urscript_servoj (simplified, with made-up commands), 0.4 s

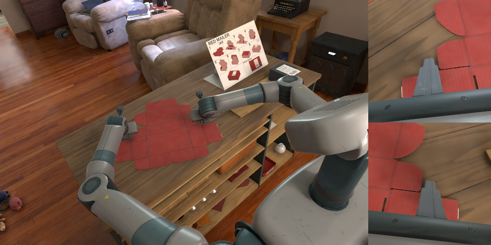R joints 81 30 -91 96 -135 86 -88, 760 -185 17, 54 -22 -81, -38 -92 0, 0. L joints 78 24 -81 59 70 -54 14, 906 170 17, 54 -22 -82, -38 -93 -1, 0. Torso joints 588. Base. Camera -35 338 863, 66 -35 -66, -54 -83 -10
right: servoj([1.4116, 0.5155, -1.5874, 1.6689, -2.3478, 1.4935, -1.5372])
right: rq_move(255)
left: servoj([1.3684, 0.4234, -1.4090, 1.0260, 1.2213, -0.9373, 0.2517])
left: rq_move(255)
set_torso([0.588])
set_base([0.000, 0.000, 0.0000])

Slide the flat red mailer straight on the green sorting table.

right: servoj([1.4135, 0.5106, -1.5872, 1.6775, -2.3225, 1.4855, -1.5657])
left: servoj([1.3635, 0.4732, -1.4205, 1.1345, 1.1798, -0.9682, 0.3570])
set_torso([0.587])
